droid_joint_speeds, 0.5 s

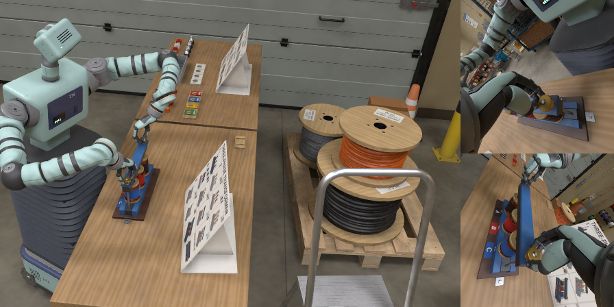R joints 72 57 -44 92 -105 89 121, 534 -147 995, 0 0 -100, 18 98 0, 21, tips 9 23 104, 21 56 104, 6 57 104. L joints 96 64 -79 107 153 -76 -41, 422 88 999, 0 0 -100, 44 90 0, 0, tips 3 -43 97, 20 -53 106, 6 -51 105. Torso joints 216. Base. Camera 1469 -1170 2085, -37 73 -58, 87 49 6

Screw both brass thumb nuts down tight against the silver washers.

[-0.08, 0.06, 0.05, 0.25, -0.30, -0.17, 0.76, 0.93, 0.005, 0.000, 0.000, 0.000, 0.000, 0.000, 0.000, 0.000, 0.000, 0.00, 0.00, 0.00, 0.00, 0.00, 0.00, 0.00, 0.85, 0.000, 0.000, 0.000, 0.000, 0.000, 0.000, 0.000, 0.000, 0.000, 0.000, 0.000, 0.000, 0.000]
